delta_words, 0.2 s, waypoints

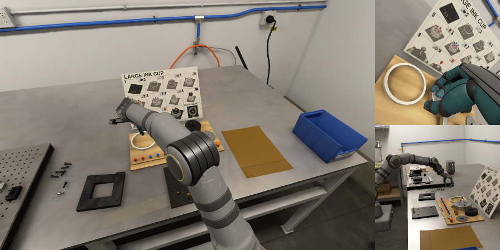R -192 516 567, 0 100 0, 9 0 100, 17, tips 13 24 105, 18 54 105, 3 54 105. Base. Camera 660, 0 65 76, 100 0 0

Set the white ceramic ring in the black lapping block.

R left 42 down 36 away 7 cw 2 close 1t500500500i500500500 B500500500
